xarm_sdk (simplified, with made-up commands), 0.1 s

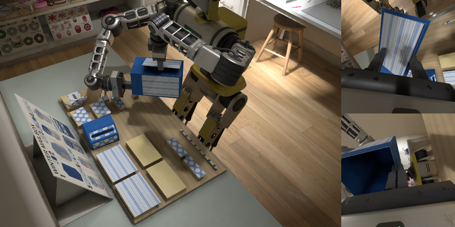R 355 -32 137, -76 64 0, 0 0 -100, 2. L 293 47 294, -22 -26 -94, 61 72 -34, 55. Base. Camera 854 924 1018, -41 -59 -70, -83 56 2
right.set_servo_cartesian([355.0, -32.4, 137.4, -90.2, 0.1, 49.8])
right.set_gripper_position(13)
left.set_servo_cartesian([293.3, 47.2, 294.0, -160.0, 0.1, 139.9])
left.set_gripper_position(427)
base.move(0.0, 0.0, 0.0)

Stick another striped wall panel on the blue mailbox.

right.set_servo_cartesian([354.7, -32.5, 137.6, -90.1, 0.1, 49.8])
right.set_gripper_position(0)
left.set_servo_cartesian([293.7, 47.5, 284.6, -172.5, 0.1, 139.9])
